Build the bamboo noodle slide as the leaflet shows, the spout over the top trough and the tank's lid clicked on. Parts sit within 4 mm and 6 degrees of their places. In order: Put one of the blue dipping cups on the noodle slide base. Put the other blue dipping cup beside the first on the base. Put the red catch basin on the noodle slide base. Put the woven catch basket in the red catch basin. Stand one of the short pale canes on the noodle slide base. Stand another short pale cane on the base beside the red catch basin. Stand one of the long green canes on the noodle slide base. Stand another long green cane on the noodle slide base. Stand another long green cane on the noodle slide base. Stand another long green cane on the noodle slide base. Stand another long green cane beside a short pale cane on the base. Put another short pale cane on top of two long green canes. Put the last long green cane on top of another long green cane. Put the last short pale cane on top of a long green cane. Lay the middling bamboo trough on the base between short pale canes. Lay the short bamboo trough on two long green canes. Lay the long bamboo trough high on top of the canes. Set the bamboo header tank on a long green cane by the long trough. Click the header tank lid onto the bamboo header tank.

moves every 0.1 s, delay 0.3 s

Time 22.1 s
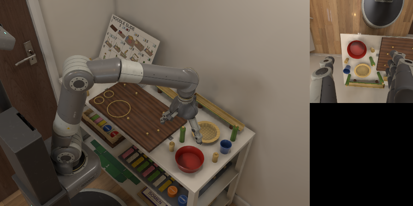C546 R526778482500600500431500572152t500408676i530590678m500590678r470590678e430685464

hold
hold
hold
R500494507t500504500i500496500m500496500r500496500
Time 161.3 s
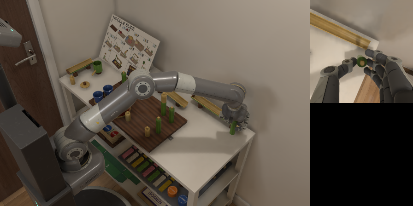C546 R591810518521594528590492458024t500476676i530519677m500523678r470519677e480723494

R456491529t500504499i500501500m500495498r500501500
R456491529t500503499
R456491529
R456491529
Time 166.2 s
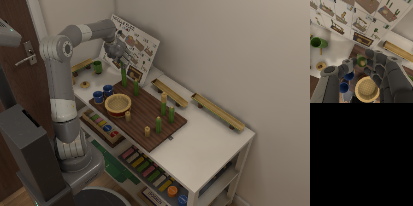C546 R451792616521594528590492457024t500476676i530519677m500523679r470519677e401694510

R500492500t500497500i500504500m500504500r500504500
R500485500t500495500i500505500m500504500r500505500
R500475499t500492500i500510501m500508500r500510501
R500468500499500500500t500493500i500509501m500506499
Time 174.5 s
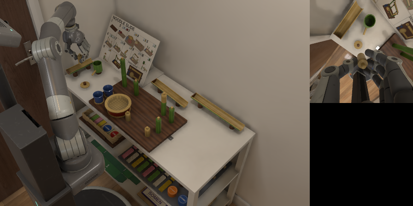C546 R394788622508600499598492485023t500478675i530518677m500525678r470518677e386707526

R552489485m500495499
R552489485
R551489485t500502499
R550489485i500501500m500496499r500501500
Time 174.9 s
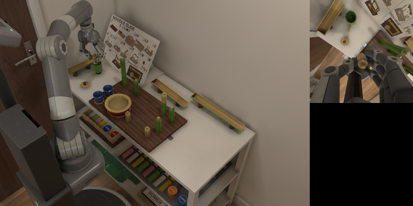C546 R417782615508600499599492485024t500478676i530519677m500525679r470519677e394701520

R551490485t500501499m500497499
R551491485
R552494485t500502499m500496498
R551497485t500504499i500499500m500495499r500499500
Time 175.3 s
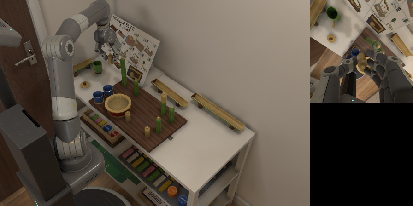C546 R439778608508600499599492485024t500477676i530520678m500525679r470519678e402697516

R545505487t500506499m500495499
R535513490i500498500r500498500
R521524494
R510532497t500503499
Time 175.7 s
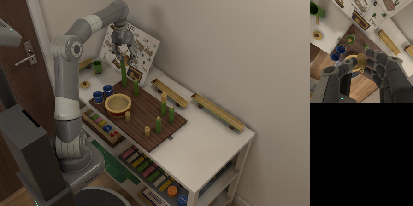C546 R463777600508600498598492485024t500477676i530520678m500524679r470519678e411696515

R503536499t500502499i500501500r500501500
R500535500t500501499m500495498
R500527500i500502500
R500518500t500501500m500496499r500501500
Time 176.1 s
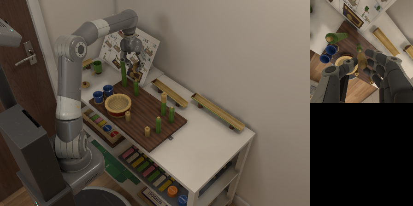C546 R469789598508600498598492485024t500478676i530518678m500525679r470518677e414698518

R500508499t500502499
Rt500504499i500499500m500496499
R500499500r500499500
Rm500495499
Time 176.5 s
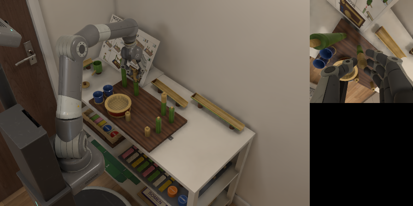C546 R469798598508600498598491485024t500477676i530520678m500524678r470519678e414700520

hold
Rm500496499
Rt500502499i500501500r500501500
R500501500e496501501
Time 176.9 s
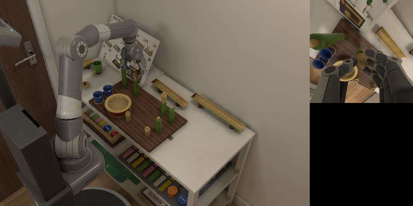C546 R469798598509600498598491485024t500477676i530519678m500524679r470519678e414700520

R499503500t500502500
R499506500
R500507499t500503499m500495499
R500507499
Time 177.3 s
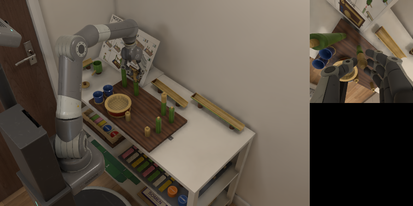C546 R469799598509600498598491485024t500477676i530520678m500524679r470519678e413700520

R500507500t500503499m500496499
R500508500
R500507500
R500504500
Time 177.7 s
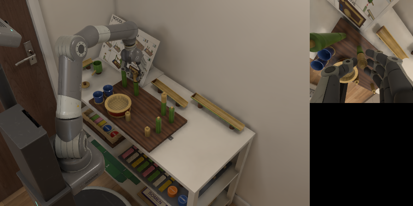C546 R469801598509600498598491485024t500477676i530520678m500524679r470519678e413700521

hold
hold
R500500500t500501500m500498500
R500499500t500501500m500499500
Rt500498500i500502500m500502500r500502500
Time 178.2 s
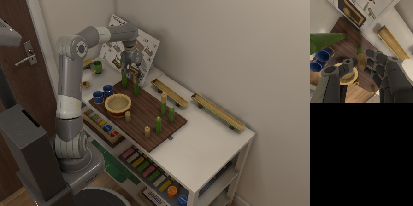C546 R469804598509600498598491485025t500477676i530520678m500525679r470519678e413701521

R500497500t500497500i500503500m500503500r500503500
R500492500t500496500i500505500m500504500r500505500
R500484500t500492499i500508500m500507499r500509500
R500474500t500485499i500516500m500514499r500516500
R501465500t500483499i500517500m500513499r500517500
R503464499500498500500t500487500
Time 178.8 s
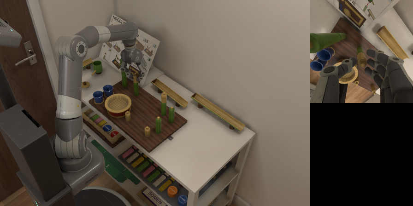C546 R469800598509600498598491485033t500473676i530525678m500529679r470525678e413700520

R508470499500496500500i500506500
R515482499500493500500m500501500
R521494499500489501500
R527506499499486501500
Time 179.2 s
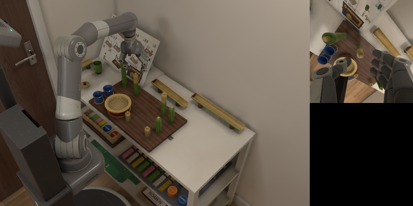C546 R471785598509600499599491488061t500457676i530541678m500542678r470541678e413698516

R532514499500483501500
R534519498500482501500
R534521497500483501500
R534522498500482501500
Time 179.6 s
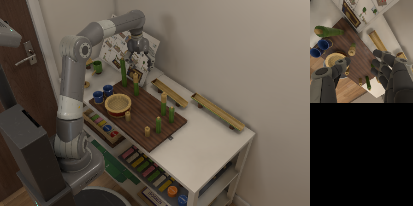C546 R480786598508600500600492505062t500456676i530541678m500542678r470541678e418699518

R533522498500482501500
R533522498500482500500
R534524498500482500500
R534528498500483501500
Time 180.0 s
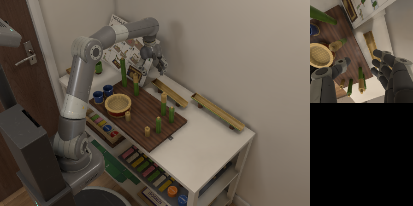C546 R495795597506600501594494532062t500456676i530541678m500542678r470541678e428704521

R532532498500484501500
R526535499501486500500
R518534499501490500500
R510528499500495500500
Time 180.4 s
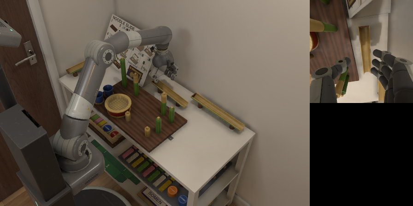C546 R510807595504600502583496556062t500456676i530541678m500542678r470541678e439711525

R504520500
R500510501
hold
hold
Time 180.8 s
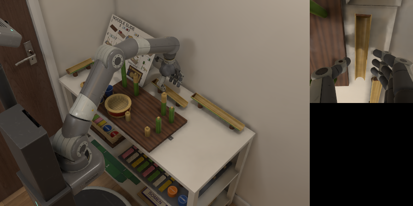C546 R517820595503600502575497566062t500456676i530541678m500542678r470541678e448719528

hold
R499500500
hold
R500504499
R500510499
R500514500500499500500
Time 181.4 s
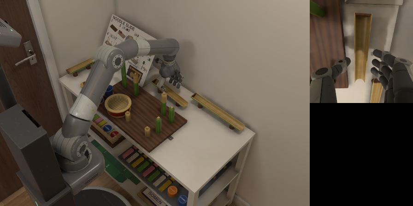C546 R517822595503600502575496566062t500456676i530541678m500542678r470541678e448719528

R500514500
R500512500
R500510500
R500507500
